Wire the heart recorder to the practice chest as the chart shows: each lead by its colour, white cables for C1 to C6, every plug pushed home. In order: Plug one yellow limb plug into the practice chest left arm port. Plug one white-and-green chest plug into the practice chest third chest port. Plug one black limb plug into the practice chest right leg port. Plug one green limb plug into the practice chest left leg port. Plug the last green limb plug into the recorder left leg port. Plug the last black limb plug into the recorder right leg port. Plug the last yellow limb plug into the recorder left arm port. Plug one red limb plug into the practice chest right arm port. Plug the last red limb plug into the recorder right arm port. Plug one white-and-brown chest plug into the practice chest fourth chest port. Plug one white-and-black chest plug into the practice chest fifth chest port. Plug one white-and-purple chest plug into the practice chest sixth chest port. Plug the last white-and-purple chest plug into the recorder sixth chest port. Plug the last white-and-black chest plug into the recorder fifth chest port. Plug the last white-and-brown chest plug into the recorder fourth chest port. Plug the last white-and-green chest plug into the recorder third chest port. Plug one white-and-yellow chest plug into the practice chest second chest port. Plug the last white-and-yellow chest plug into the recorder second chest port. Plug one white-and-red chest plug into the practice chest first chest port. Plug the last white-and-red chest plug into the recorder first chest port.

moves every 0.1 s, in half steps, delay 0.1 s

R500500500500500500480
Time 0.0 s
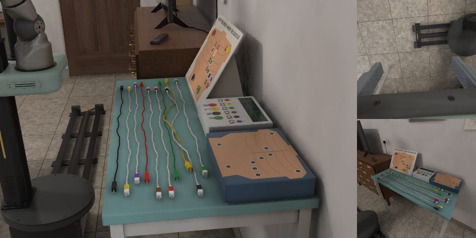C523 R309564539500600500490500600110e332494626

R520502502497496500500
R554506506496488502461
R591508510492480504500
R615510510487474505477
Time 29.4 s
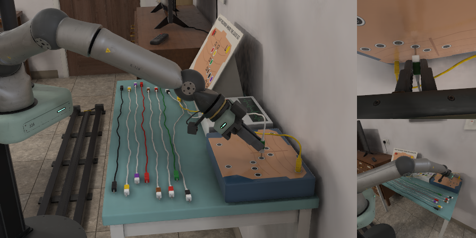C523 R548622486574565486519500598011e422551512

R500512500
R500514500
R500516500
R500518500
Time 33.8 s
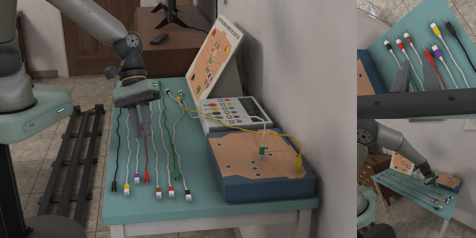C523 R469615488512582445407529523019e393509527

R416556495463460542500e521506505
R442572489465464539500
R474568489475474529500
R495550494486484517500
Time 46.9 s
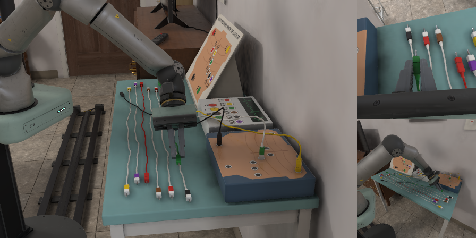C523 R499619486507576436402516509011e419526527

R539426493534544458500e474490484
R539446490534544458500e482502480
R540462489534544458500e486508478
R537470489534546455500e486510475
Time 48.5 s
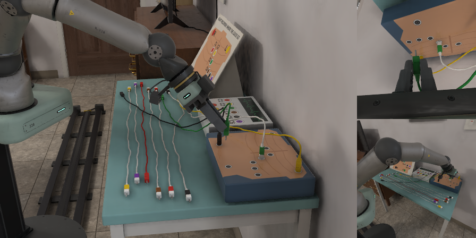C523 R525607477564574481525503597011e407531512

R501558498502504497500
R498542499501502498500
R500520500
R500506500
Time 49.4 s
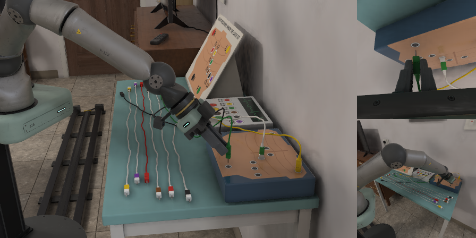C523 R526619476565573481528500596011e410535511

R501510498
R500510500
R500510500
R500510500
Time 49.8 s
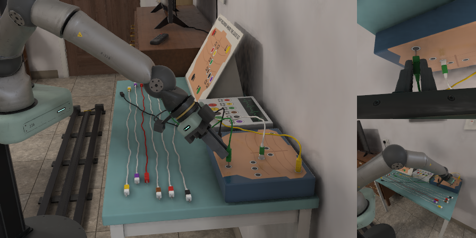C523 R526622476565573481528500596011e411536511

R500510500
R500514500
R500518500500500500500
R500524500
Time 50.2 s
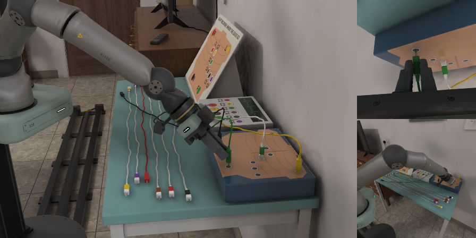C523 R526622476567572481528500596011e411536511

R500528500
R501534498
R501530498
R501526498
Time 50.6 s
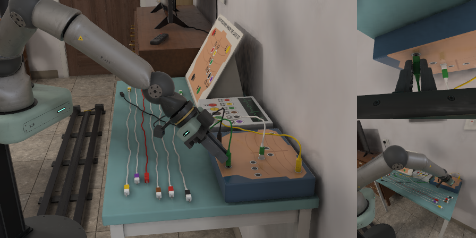C523 R526625476567572481527500596011e412537511

R501530498
R501502498500500500500
R501502498500500503500
hold
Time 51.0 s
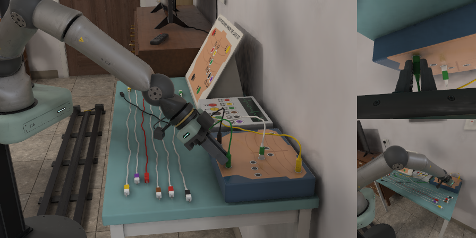C523 R526625476567572481527500596011e412537511

hold
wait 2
R500502500500500500510
R500502500500500503508
hold
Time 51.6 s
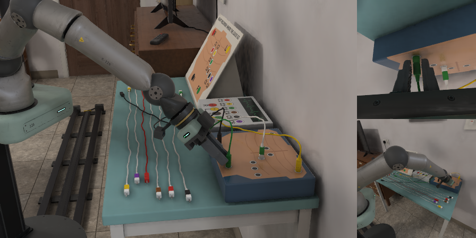C523 R526625476566573481527500596019e412537511

R500500500
hold
R492488501
R482470505
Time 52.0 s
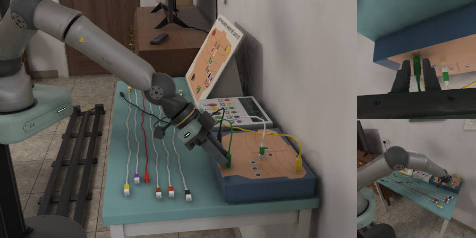C523 R525624476565573481527500596019e411536511

R473444510505504503500
R470426515511508508500
R468412529520514517500
R467408543529520525500
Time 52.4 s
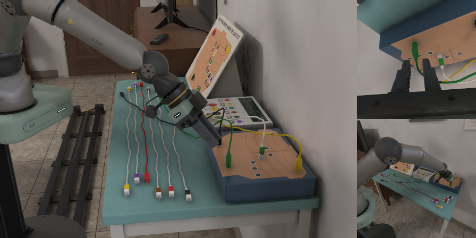C523 R518609480559579484534494594019e404526514

R469436576532522527500
R470476609530520526500
R470504626529520525500e507468542
R468516629527520524500e510474539
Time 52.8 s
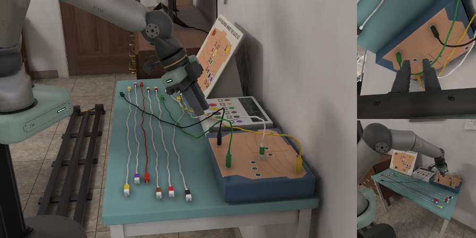C523 R510601505539592496553481583019e404517523

R468518629527518524500e511480537
R470518633527518524500e513484534
R470518630527518524500
R470518630527520524500
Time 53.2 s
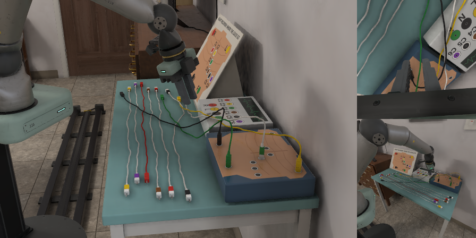C523 R504605530525597509565477572019e406513531

R470518630530520524500
R471516631530518524500
R471516629527518524500
R470518630527518524500e521508512
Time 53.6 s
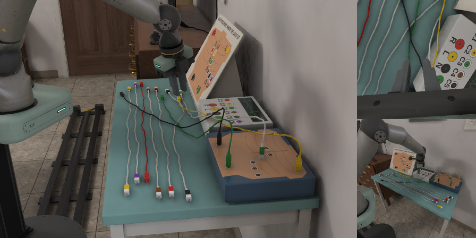C523 R497608559510596527579477556019e410512537

R471516629528520522500e520512507
R469516627528520522500
R470516630528518522500
R471516629527518521500
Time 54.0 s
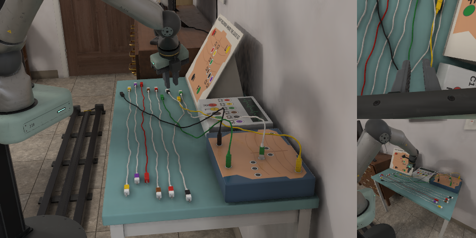C523 R489612591497588548591483537019e415515539

R471520624526518523500
R472526620527518524500
R477546602528518522500e546552483
R482568578527518521500e553574469
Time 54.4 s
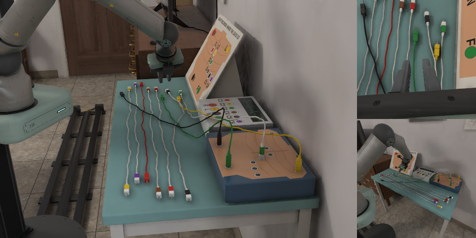C523 R483621615491576565598494521019e424522540

R492572546523516516500e545576468
R497560522516512512500
R498534506510508507500
R502512501
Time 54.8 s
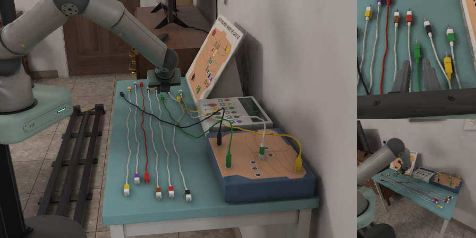C523 R482631620490568573599501513019e431535535

hold
hold
R498506520
R494512543
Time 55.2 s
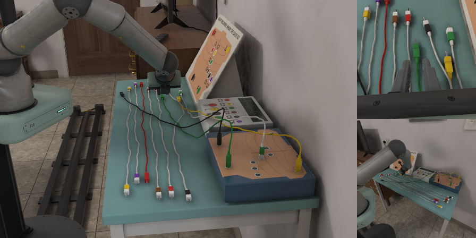C523 R482632622490567573599500513019e432536536

R494522547
R496526537498500499500
R499524522
R499520509
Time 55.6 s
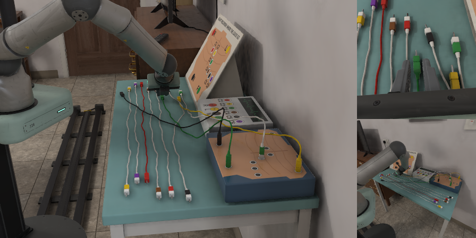C523 R481637630490568573599500513019e436539540

R499512502
hold
hold
R500500500500500500481
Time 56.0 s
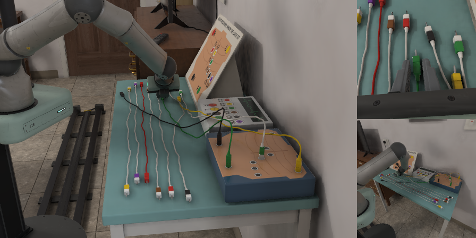C523 R481638630491568573599500513019e437540540

hold
hold
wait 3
R500484500
R502464497498498499500
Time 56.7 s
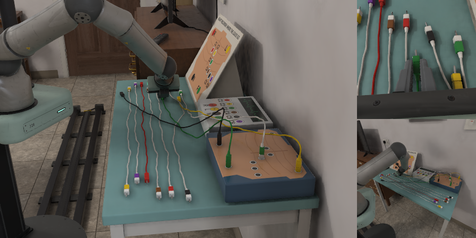C523 R481637630491568573599500513011e436539540

R512440476486496495500
R525420454474494492500
R533412440465492487500e448406554
R541416428459490486500e451420556
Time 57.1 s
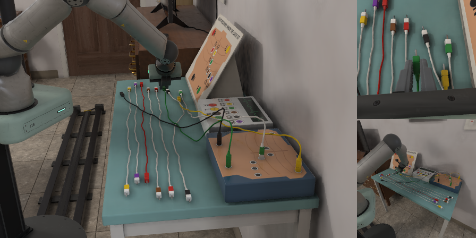C523 R486621622493580560598496517011e427522548

R545432415454488485500
R551450404451488483500
R554466399451488483500
R555478397451488483500
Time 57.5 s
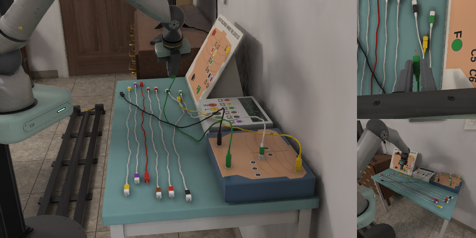C523 R496610604499595532596492527011e421511559

R556484395449488482500
R556484395448488480500
R555486397448488480500
R554488399448488480500e507502525
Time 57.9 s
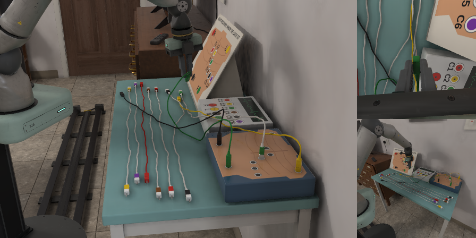C523 R508606582511599496592491539011e421510566

R553488398449486482500
R553492398449488482500
R552498402451488480500
R549510410454488482500
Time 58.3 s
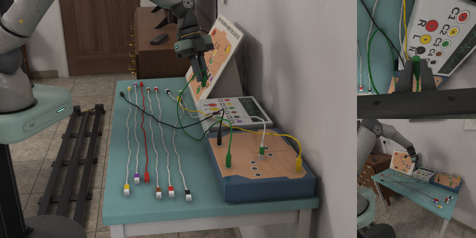C523 R521603557529586458586496551011e423512571

R536536432465490487500
R523560460477494491500
R510558482485496494500
R502544494
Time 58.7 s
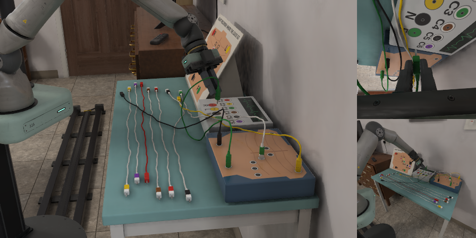C523 R526613546538574444583500556011e430518576

R500524500
R500510500
hold
hold
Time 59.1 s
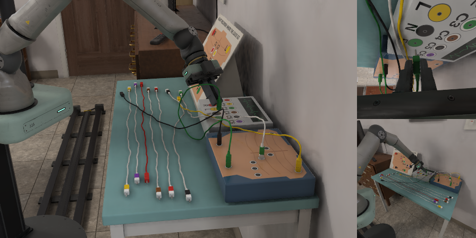C523 R527616546538573444583500556011e431519577

hold
hold
R500504500
R499508502
R499510502498500499500
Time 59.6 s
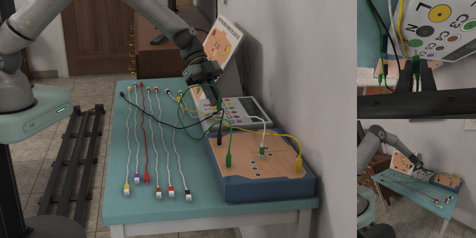C523 R526616546538574444583500556011e431519577

R500510500
R500510500
R500510500
R500510500
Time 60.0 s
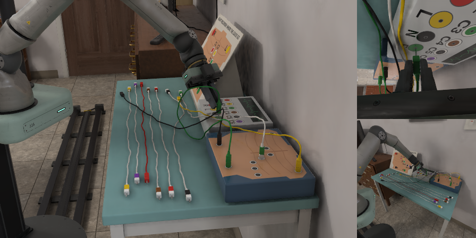C523 R526619547538573443583500556011e432520578

R500512500
R500514500e505506493
R500514500
R501516498
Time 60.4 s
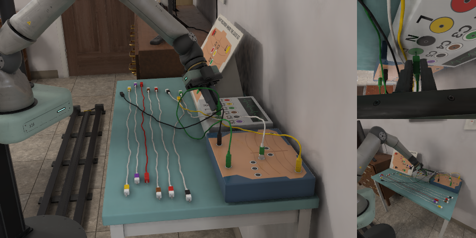C523 R526621547538573443583500556011e433521578

R501516498
R501520498
R501524498
R501526498
